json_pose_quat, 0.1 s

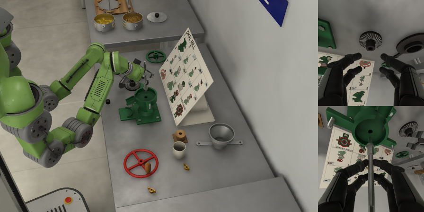R 628 76 220, 68 18 -71, -25 97 0, 5, tips 18 -11 146, 18 10 146, -18 5 145, -18 -5 145. L 619 276 94, 63 5 -77, -9 100 0, 44, tips 18 30 147, 18 -30 146, -18 -30 146, -18 30 146. Base. Camera 86 -1045 1290, 33 62 -71, 89 -47 1
{"right": {"position": [0.628, 0.076, 0.220], "rotation": [0.379, -0.119, 0.916, 0.048], "gripper": 0.005, "thumb": [0.018, -0.011, 0.146], "index": [0.018, 0.010, 0.146], "middle": [-0.018, 0.005, 0.145], "ring": [-0.018, -0.005, 0.145]}, "left": {"position": [0.619, 0.276, 0.094], "rotation": [0.335, -0.040, 0.941, 0.015], "gripper": 0.044, "thumb": [0.018, 0.030, 0.147], "index": [0.018, -0.030, 0.146], "middle": [-0.018, -0.030, 0.146], "ring": [-0.018, 0.030, 0.146]}, "base": [0.000, 0.000, 0.000]}

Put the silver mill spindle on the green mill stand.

{"right": {"position": [0.627, 0.077, 0.211], "rotation": [0.380, -0.120, 0.916, 0.049], "gripper": 0.000, "thumb": [0.018, 0.018, 0.128], "index": [0.018, -0.029, 0.118], "middle": [-0.018, -0.031, 0.118], "ring": [-0.018, 0.031, 0.118]}, "left": {"ring": [-0.018, 0.029, 0.147]}}
